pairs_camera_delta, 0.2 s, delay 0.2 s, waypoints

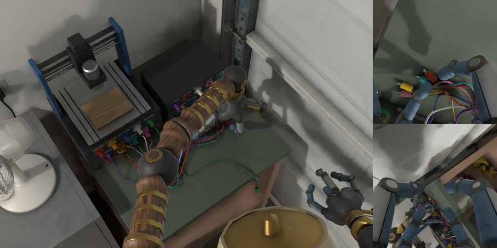R 456 194 1494, -23 -47 85, -86 50 5, 61, tips 0 -40 179, 41 0 179, 0 41 179, -40 0 179. L 161 -4 1674, 3 50 87, 44 77 -46, 23, tips 0 22 163, 146 0 157, 0 -21 163, -145 0 159. Base. Camera 2301, -3 -50 -87

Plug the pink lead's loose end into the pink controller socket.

R: position x=+0 y=+0 z=+0 rotation rx=+0.3 ry=-0.2 rz=-0.5 grip=-1 thumb thumb_x=+0 thumb_y=+1 thumb_z=-1 index index_x=+0 index_y=+0 index_z=+0 middle middle_x=+0 middle_y=+1 middle_z=+0 ring ring_x=+0 ring_y=+0 ring_z=+0 | L: position x=+2 y=+11 z=+18 rotation rx=+0.1 ry=+0.0 rz=+0.1 grip=-1 thumb thumb_x=+0 thumb_y=+0 thumb_z=+0 index index_x=+0 index_y=+0 index_z=+0 middle middle_x=+0 middle_y=+0 middle_z=+0 ring ring_x=-2 ring_y=+0 ring_z=-2 | base forward=+0 left=+0 turn_left=+0.0
